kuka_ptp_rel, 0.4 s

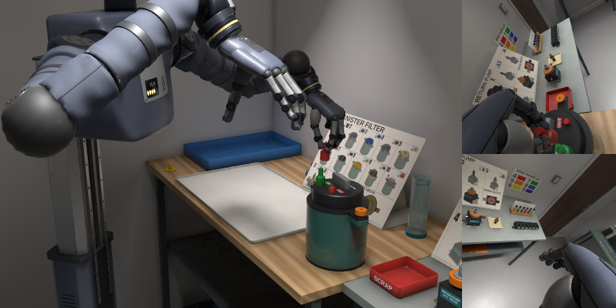R joints 75 67 -43 129 -105 99 -128, 448 -278 1361, 0 0 -100, 100 0 0, 96, tips 15 -12 123, 21 106 124, 4 106 125, -13 107 122, -28 104 102. L joints 32 56 -32 125 51 -78 29, 482 229 1169, -1 0 -100, -94 34 1, 6, tips 15 -36 124, 24 -57 125, 6 -57 125, -10 -42 56, -22 -42 51. Torso joints 921. Base. Camera 667 -1116 1578, -29 91 -31, 95 31 -1

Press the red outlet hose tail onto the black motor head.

L: PTP_REL {A1 1.73, A2 -6.58, A3 -4.48, A4 -6.05, A5 -3.92, A6 2.23, A7 -3.89}
L: GRIP(0.0)
